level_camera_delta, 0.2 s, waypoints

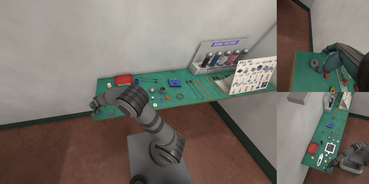R -321 638 343, 0 100 0, -87 0 49, 44, tips 13 11 105, 20 68 106, 5 68 105. Base. Camera 1461, 0 78 63, 100 0 0

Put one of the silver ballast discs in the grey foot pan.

R499521500500500500499t500500500i500500500m500499500 B500500500
